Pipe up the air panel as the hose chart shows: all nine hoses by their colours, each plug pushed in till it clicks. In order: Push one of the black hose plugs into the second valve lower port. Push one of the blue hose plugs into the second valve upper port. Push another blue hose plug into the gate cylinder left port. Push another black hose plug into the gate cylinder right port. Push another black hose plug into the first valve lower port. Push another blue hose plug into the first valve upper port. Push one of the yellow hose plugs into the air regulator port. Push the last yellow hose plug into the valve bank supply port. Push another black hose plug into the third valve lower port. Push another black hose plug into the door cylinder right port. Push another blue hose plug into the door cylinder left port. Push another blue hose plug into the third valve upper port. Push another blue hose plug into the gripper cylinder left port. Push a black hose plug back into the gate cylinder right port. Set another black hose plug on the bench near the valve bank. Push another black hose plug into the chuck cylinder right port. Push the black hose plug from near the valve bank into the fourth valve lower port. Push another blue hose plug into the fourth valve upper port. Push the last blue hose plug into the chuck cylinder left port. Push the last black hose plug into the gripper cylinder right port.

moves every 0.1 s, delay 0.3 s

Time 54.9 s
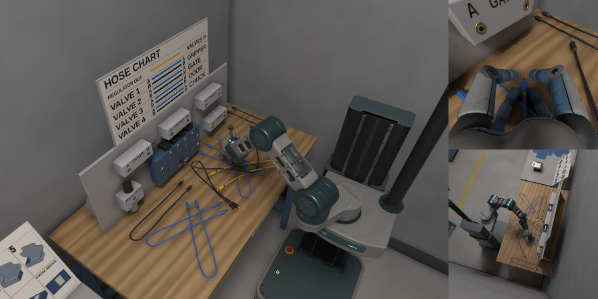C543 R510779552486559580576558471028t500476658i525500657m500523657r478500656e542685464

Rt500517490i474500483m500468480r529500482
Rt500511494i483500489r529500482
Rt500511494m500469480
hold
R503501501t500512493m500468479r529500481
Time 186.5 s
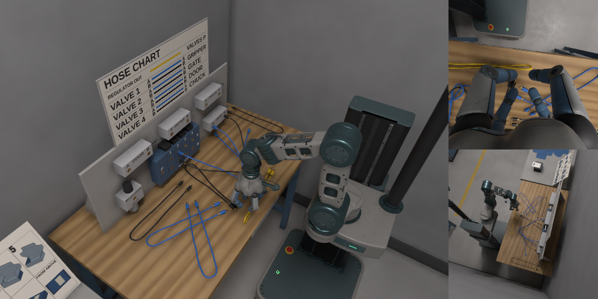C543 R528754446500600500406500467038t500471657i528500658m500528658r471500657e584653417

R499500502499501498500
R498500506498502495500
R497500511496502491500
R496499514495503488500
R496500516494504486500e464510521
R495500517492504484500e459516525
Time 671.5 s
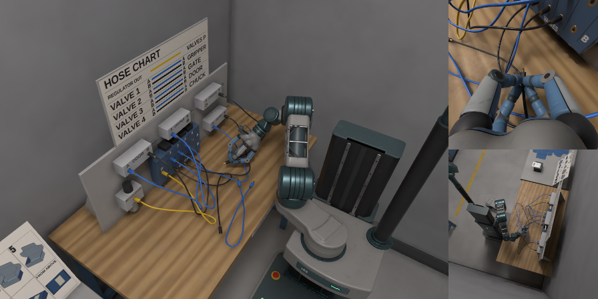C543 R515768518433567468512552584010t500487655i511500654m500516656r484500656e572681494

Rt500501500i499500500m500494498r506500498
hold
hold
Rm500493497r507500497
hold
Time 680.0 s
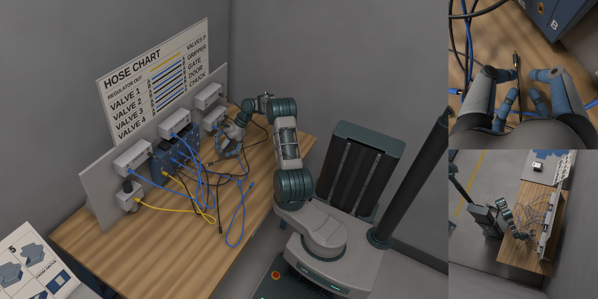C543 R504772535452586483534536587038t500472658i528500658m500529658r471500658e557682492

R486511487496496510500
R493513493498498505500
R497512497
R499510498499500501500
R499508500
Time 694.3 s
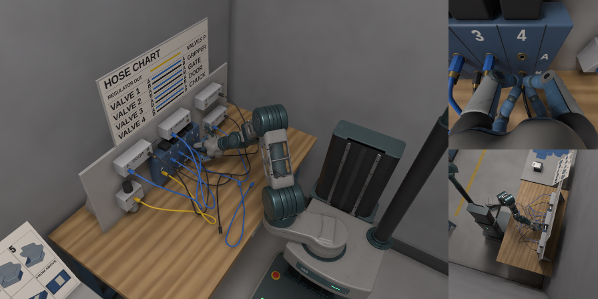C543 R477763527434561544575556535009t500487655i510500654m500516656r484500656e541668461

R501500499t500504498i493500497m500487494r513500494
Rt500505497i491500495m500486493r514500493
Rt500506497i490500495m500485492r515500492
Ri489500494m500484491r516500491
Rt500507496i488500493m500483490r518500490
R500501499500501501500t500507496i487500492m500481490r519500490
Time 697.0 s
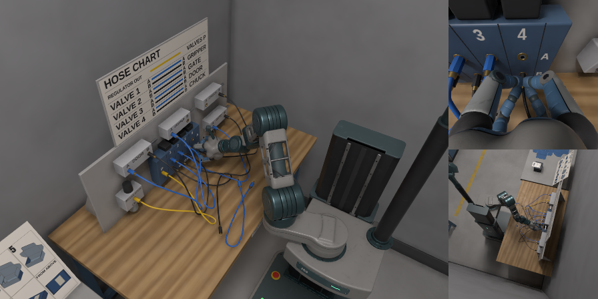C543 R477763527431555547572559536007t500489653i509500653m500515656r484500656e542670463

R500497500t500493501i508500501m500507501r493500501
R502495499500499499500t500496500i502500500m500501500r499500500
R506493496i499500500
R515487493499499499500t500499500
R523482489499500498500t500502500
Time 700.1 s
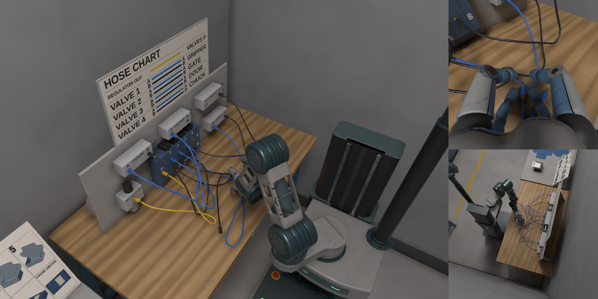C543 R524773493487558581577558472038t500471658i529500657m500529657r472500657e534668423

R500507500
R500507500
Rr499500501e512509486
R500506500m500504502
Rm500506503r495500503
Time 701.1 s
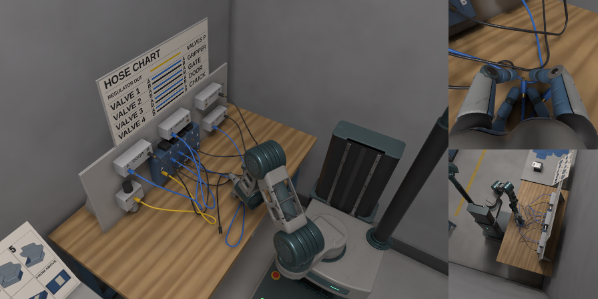C543 R523780493486558581577557472028t500475657i525500657m500522656r478500657e535674423

Rt500517490i474500483m500469480r532500479
Rt500511494i484500489m500469480
Ri485500490
Rr532500479
R498499501t500511494
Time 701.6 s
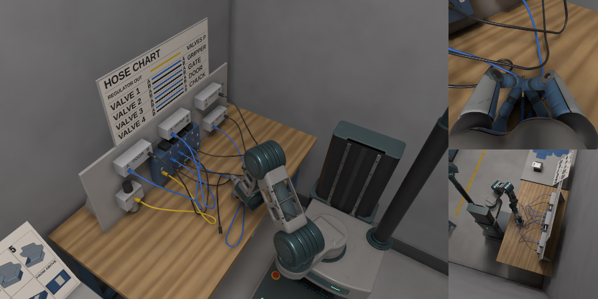C543 R524780493486558580577557472010t500489651i505500648m500518654r482500655e534674423

R499494501e506497493
R501490503m500469480e510493493
R503489505t500512493e510494494
R506493510i484500489
R507498511
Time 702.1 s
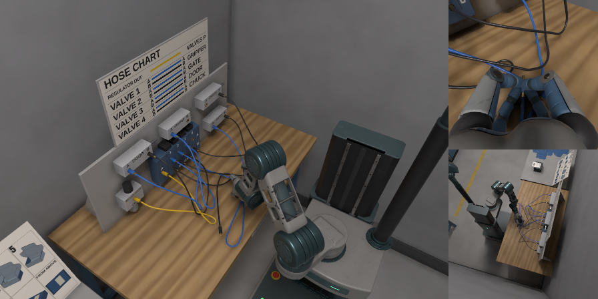C543 R524778494486558580577557472010t500489651i505500648m500518655r482500655e537673421

R506502509
R503505504t500511493i485500489r532500479
R501504501t500505497i493500495m500478487r523500486
R500502500t500493503i510500504m500496497r505500497
Rt500484506i522500509m500509502r492500502
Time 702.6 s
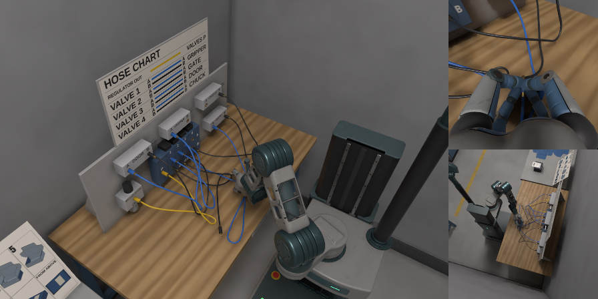C543 R526777498486557581577558472010t500489651i505500649m500518655r482500655e540672423

Rt500485505i522500508m500511502r490500502
Rm500511503r490500502
Ri507500502m500510503r492500502
Rr493500501
Rm500508502r494500501
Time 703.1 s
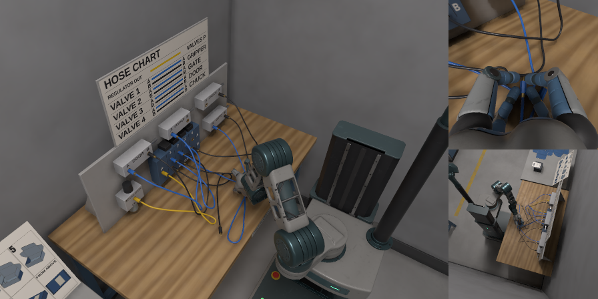C543 R526778498486557581577558472031t500474657i524500656m500524656r475500657e540672424

hold
Rr495500502
R501502499m500507502
R501500499498500500500m500507502r496500502
R501494497494500499500
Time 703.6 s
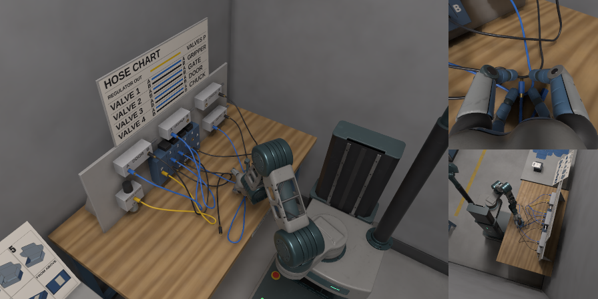C543 R526777498486557581577558472037t500472657i528500658m500528657r471500657e540672423

R501488496492500499500
R501485496492500499500m500501500r501500500
R500487497493500499500m500496499r503500499
R500493498495500499500m500495499r504500499
hold
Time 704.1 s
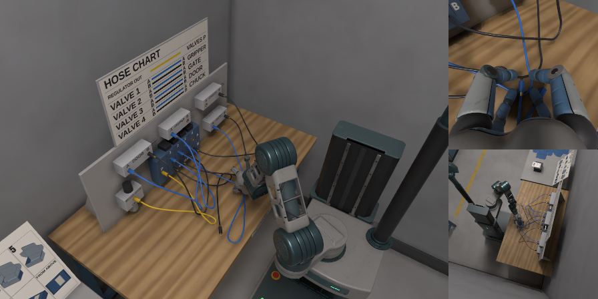C543 R527773497487565575578553467043t500472657i528500658m500534659r468500659e544666419

R500500500
hold
Rm500499500
hold
R500501501501500501500
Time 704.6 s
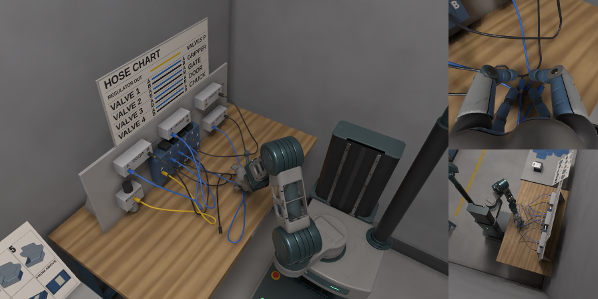C543 R527771496488568572578551464038t500472657i528500658m500529658r471500658e545664417

R499504503504502501500
R497509505508504501500
R495513505509504501500
R496515505509503501500
R498513503506502501500
R499510500
R500508500
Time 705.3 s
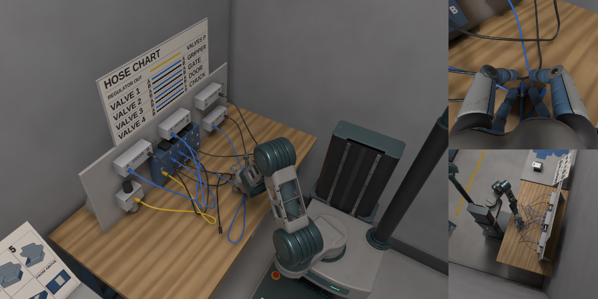C543 R525776499490559580575557467038t500472657i528500658m500529658r471500658e537672422

R499508500t500505500i494500500m500495500r506500500
R499508500t500503500i496500499m500499500r503500499
R499508500t500508497i486500495m500489496r513500495
R499508500t500515493i476500488m500478489r524500488
Rt500522488i467500480m500468481r534500480
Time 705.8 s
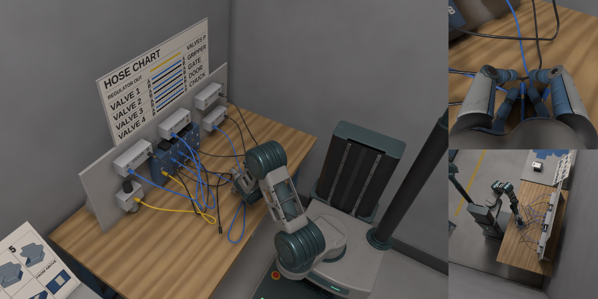C543 R525778499491557582575558468030t500474657i526500658m500524656r474500657e535675423

Rt500518490i474500483m500470481r532500480
Ri484500489m500470481r532500480
Rt500511494
hold
R499500500m500470480r532500479
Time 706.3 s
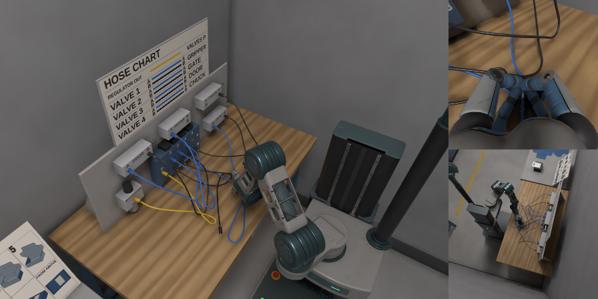C543 R526780499491557582575558468010t500488651i504500648m500517654r481500655e535676424

R499495499t500512493m500469480
R499492496i485500489
R500491493
R500495492
R500501492
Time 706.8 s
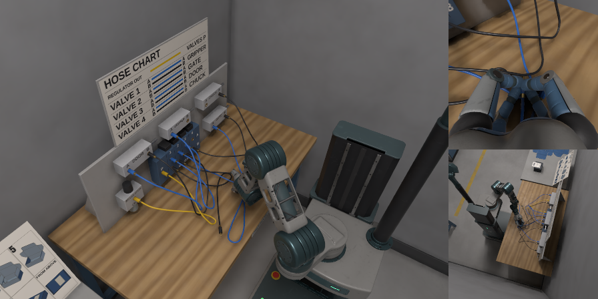C543 R525778498491557581575558468010t500488651i504500648m500517655r481500655e536674422

R499506494
R499507497t500511494i485500490m500470480
R500505500t500505497i494500496m500478487r524500486
Rt500493503i510500505m500496498r506500497
Rt500485506i522500509m500510503r492500502
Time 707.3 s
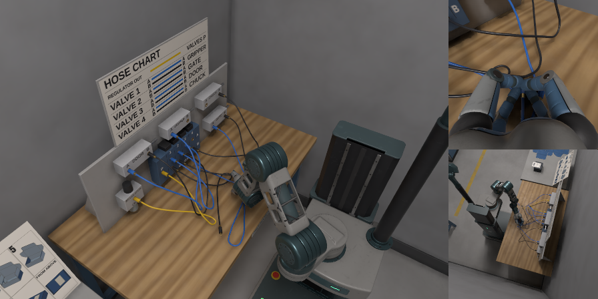C543 R525779495491557581575558468010t500488651i504500648m500517655r481500655e535674420

Rt500485505i522500508m500512502r490500502
Rt500490503m500511502r490500502
Rm500511502r490500503
Rm500508502r489500503
Rm500507502r489500503
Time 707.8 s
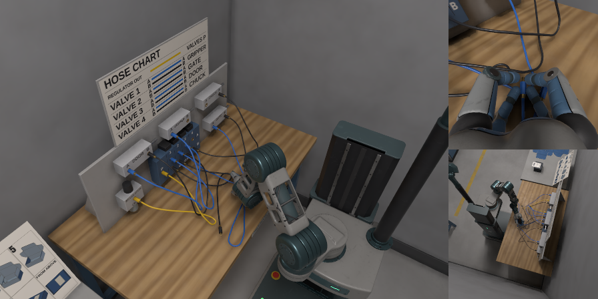C543 R525779495491557582575558468031t500474657i524500656m500524656r477500656e535674420

Rr488500503
hold
R500501499499500500500r487500504
R500499498497500500500
R500492497494500499500r487500504
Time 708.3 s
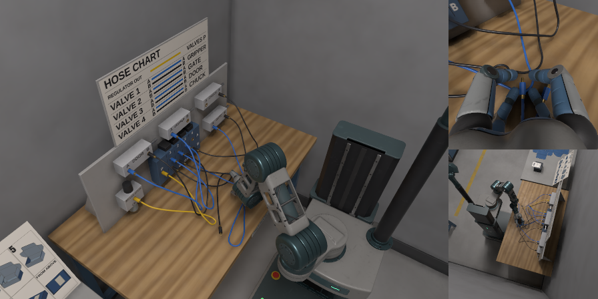C543 R525778495491557582575558468038t500472657i528500657m500529657r475500656e535674420

R500486495492500499500m500502501
R499484496492500499500m500498500
R500487497493500500500m500496499r505500499
R500492498495499500500m500496499r508500498
Rm500497499r508500498
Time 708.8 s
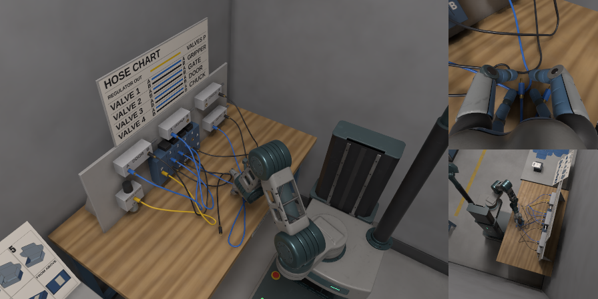C543 R525773494492565576575553462042t500472657i528500657m500533659r462500660e540666416

hold
Rr503500499
hold
hold
R499508498505500501500
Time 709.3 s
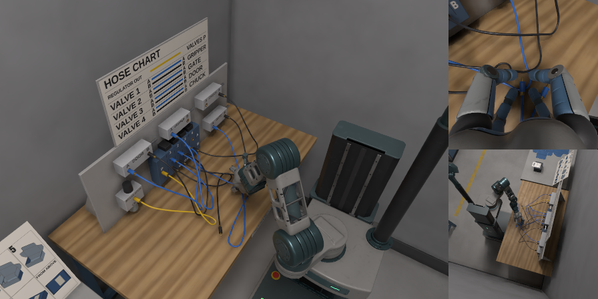C543 R525771493492568573576552460038t500472657i528500657m500529657r471500657e542664414

R498516495509500501500
R498518494508500501500
R498515497505500500500
R500510500502500500500
R500506502
R500503504
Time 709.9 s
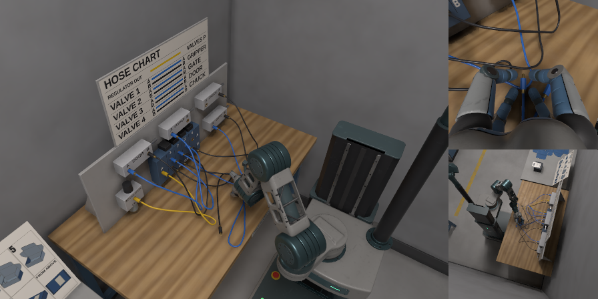C543 R524778492491560579575556466038t500472657i528500657m500529657r471500657e535672418

R500503505
R500504504r498500501
R500505502
R500505501m500504502r496500502
Rt500505500i495500500m500498501r502500501
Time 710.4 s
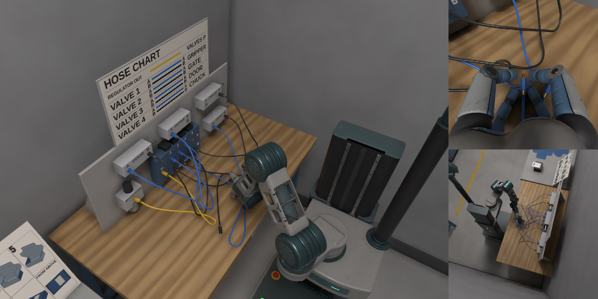C543 R524779493491560579575557466035t500472657i528500657m500526656r474500656e535673420

R500506501t500503499i497500499m500500501r501500500
Rt500508497i487500495m500489496r511500496
R500505501t500515493i477500489m500479490r521500490
R500505501t500522488i468500480m500469481r531500481
Rt500518490i474500483m500470481r531500480
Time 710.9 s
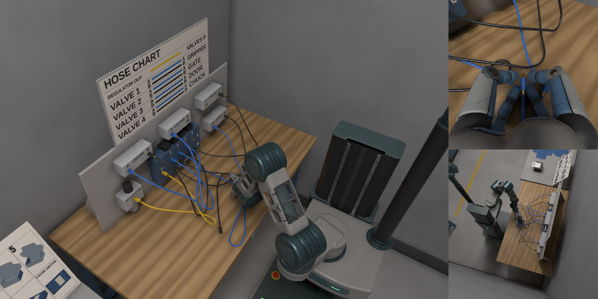C543 R525780493491560579575556466026t500476656i523500656m500521655r478500655e534674420

Rt500511494i484500489m500470481r531500480
Ri485500491
R499502501
R499499501t500511494i485500490m500470480r531500480
R499494501i484500489
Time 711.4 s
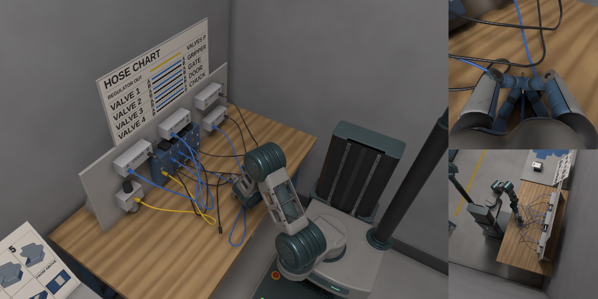C543 R525780493491561579575556466010t500489651i506500648m500517654r482500655e534674420

R500485499r532500479
R501476497
R500473496t500512493
R500477497e515486479
R500487498
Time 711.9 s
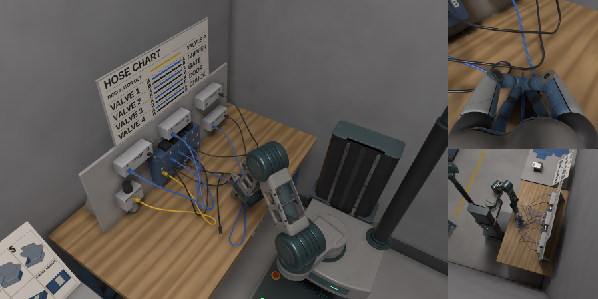C543 R525774493491560579575556466010t500489651i505500648m500517654r482500655e537669416

hold
hold
hold
hold
hold
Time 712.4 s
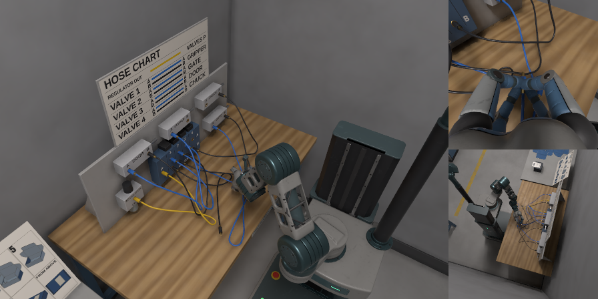C543 R525768492491560579575556466010t500489651i506500648m500517654r482500655e541665410

hold
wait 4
R500499500
hold
hold
hold
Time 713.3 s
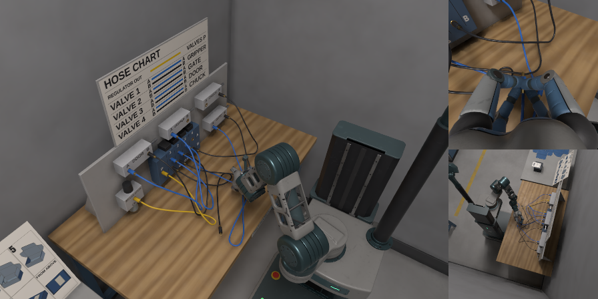C543 R525768492491560579575557466010t500489651i506500648m500517654r482500655e541665410

hold
hold
hold
hold
hold
hold
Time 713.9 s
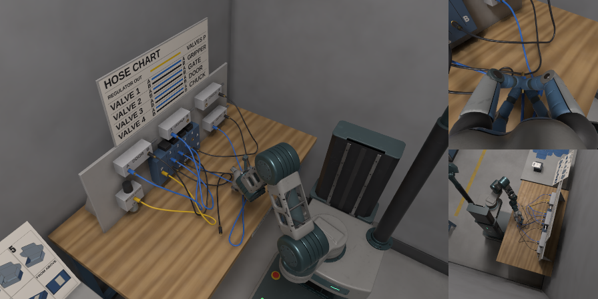C543 R525768492491560579575557466010t500489651i506500648m500517654r482500655e541665410

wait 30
R498492503499498500500
R495483507499495500500
R491471513498491500500
R487463517496488499500
R482463520496485499500
R477469522497483499500
R474477524498481499500m500470480
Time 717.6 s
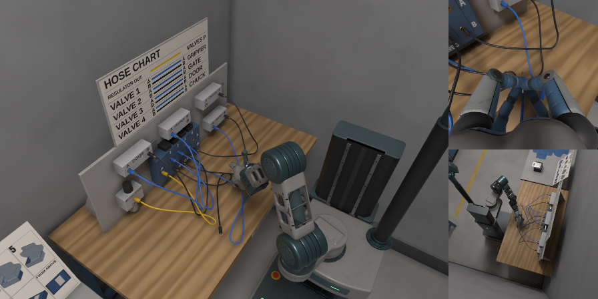C543 R521757497483563576579555473009t500489651i506500648m500517654r482500655e548659406

R472483525498481499500
R470487525497481500500
R469490524497481500500
R470494523498481499500
R469498521498480499500
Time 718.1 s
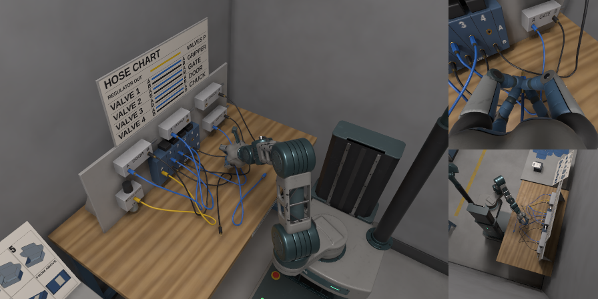C543 R508746508463567565585552495009t500489651i505500648m500517654r482500655e550659413

R468504520497481499500
R468508520497482498500
R470509518498486498500
R474509516499490499500
R480507512r530500480
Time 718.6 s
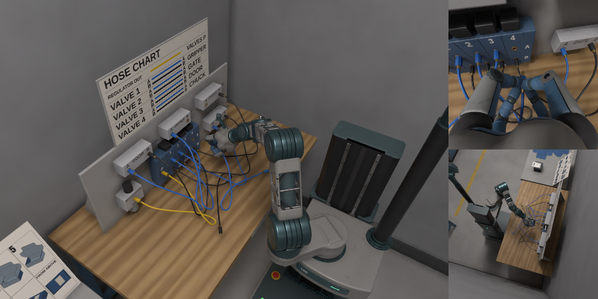C543 R491745519446571546584550522009t500489651i506500649m500516654r482500655e545665433

R486505508
R492502504
Ri483500489
hold
hold
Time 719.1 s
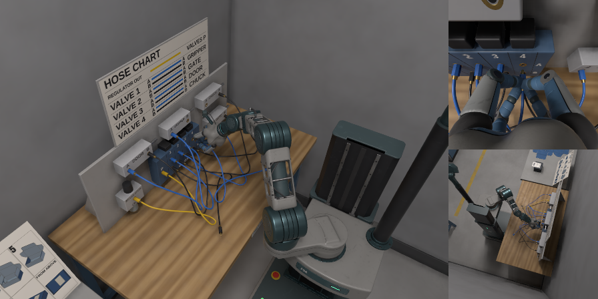C543 R480749525442573538582549531007t500489651i506500649m500515653r484500654e541670443

Ri483500488m500472481
hold
Rt500513493
hold
hold
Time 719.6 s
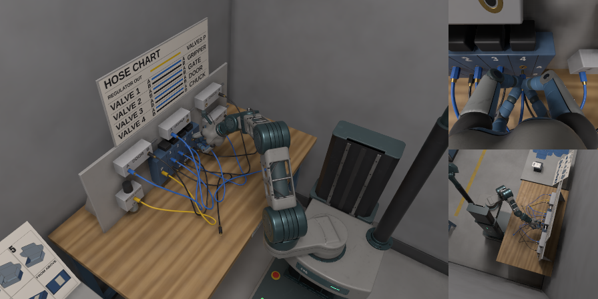C543 R479749526442572538582549531007t500489651i505500649m500514654r484500655e541670443

Rt500513492r531500479
Ri482500487m500471480
hold
hold
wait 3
R500500500500499500500
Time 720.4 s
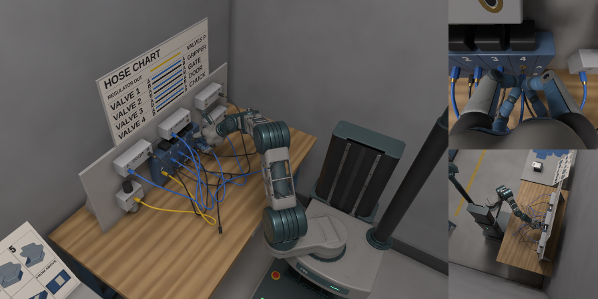C543 R479749526442572538582549531006t500489652i505500649m500514654r484500655e541670443

hold
hold
hold
hold
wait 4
R498499501500501501500
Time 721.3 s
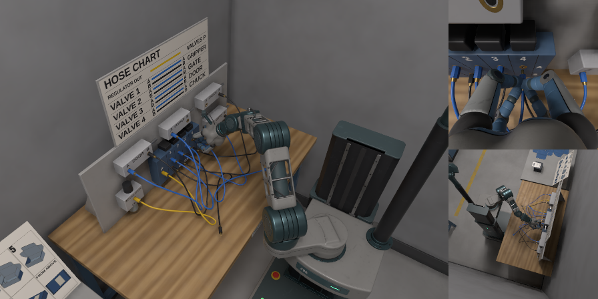C543 R479749526442572538581549532006t500489652i505500649m500514654r484500655e541670443

R497498502501502502500
R497499502
R497500502
R497501502500501500500
R498501501
R498500501
R498500501
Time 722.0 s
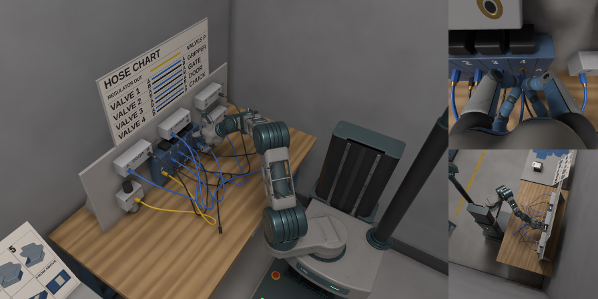C543 R478748527441571539581550531006t500489652i505500649m500514654r484500655e541671443

R498500501
hold
hold
hold
hold
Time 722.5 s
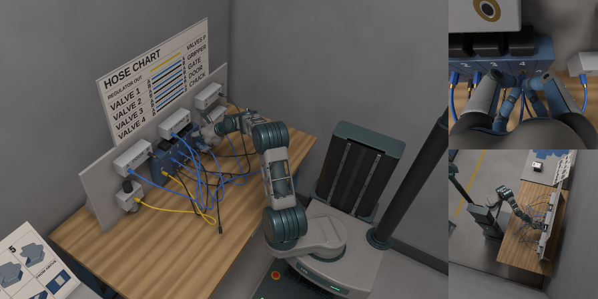C543 R477748527442571540581550530006t500489652i505500649m500514654r484500655e540671443

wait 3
R498500501
R497500502
R495500503
R493500504
R491500505
R490499505
hold
R494500503
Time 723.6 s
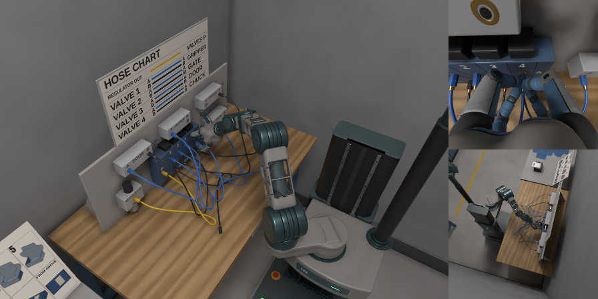C543 R476748528442571540581550530006t500489652i505500649m500514654r484500655e539671444

hold
R496500502
R498500500
hold
hold
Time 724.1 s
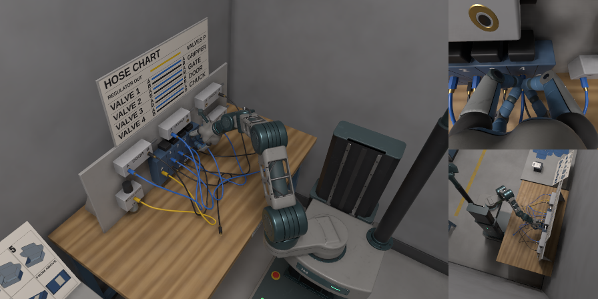C543 R476748528442571539582550530006t500489652i505500649m500514654r484500655e539672445

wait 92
R499500500t500510494i486500491m500475484r527500483
Rt500499500i501500500m500491494r511500493
R500500500t500487504i518500507m500508502r493500501
Rt500484505i523500508m500514503r488500502
R500499500t500487504m500515504r487500503
R501498499
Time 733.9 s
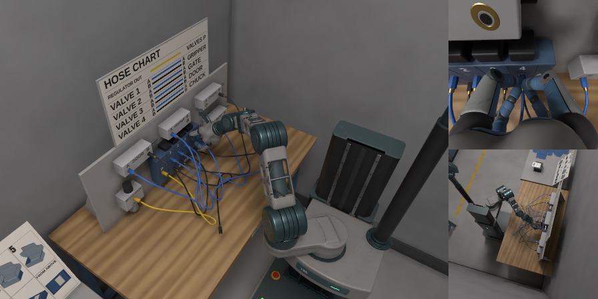C543 R476748528442571540581550530013t500485653i509500651m500516654r482500655e539671444

R502495498501499501500t500495502m500503501r497500501
R506493496t500495502i503500501
R516488493501503501500r501500500
R525484490500507501500t500499500
R532481487500512500500t500501500
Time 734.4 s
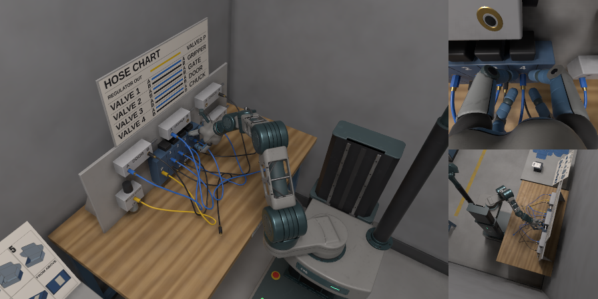C543 R478746527441570540581550531039t500471658i528500657m500529658r471500658e541670443

R534483488500516500500
R531488491499519500500t500501500
R527495495499519499500
R523499497499519499500
R522500498499519499500
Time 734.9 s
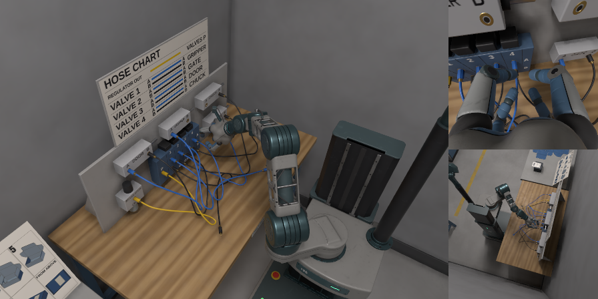C543 R494738522453569554585552509039t500471658i529500658m500529658r471500658e546662427

R522500498499519499500
R522501498500519499500
R521501498500519499500
R521501498499519499500
R521501499499520499500
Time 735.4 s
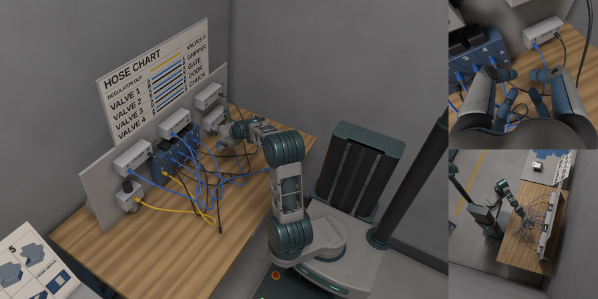C543 R506738521472570565584551482039t500471658i529500658m500529658r471500658e546660418

R521501499499520499500
R521500498500519499500
R521500498500519499500
R521500498499519499500
R520501499499519500500
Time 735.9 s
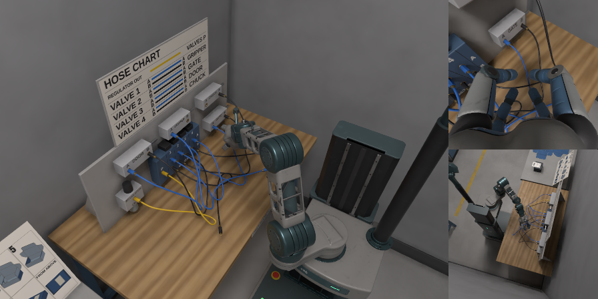C543 R518738520496571570572550453039t500471658i529500658m500529658r471500658e543660415

R521503499500519500500
R520505499500519499500
R517508499499519499500
R515511499499519500500
R515513498499519500500
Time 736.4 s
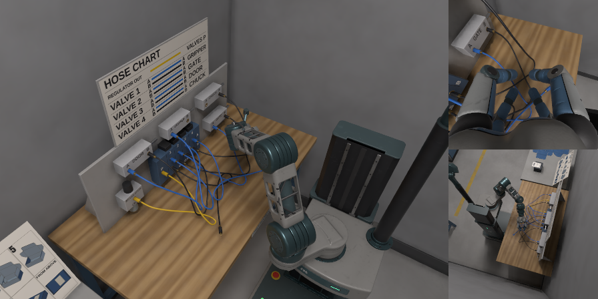C543 R530740519521572566552550430039t500471658i529500658m500529658r471500658e539662417

R514514498499518500500e487516515
R514515499499518500500e488526513
R515515499500519500500e488532513
R515514498500519500500
R514515498499518500500
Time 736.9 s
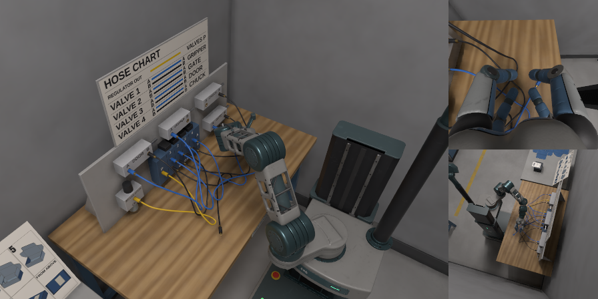C543 R539747518543573553521548415039t500471658i529500658m500529658r471500658e532670425

R515515499499518500500
R515516498500519500500
R516523499500518500500
R515530500499517500500
R514531501500514500500
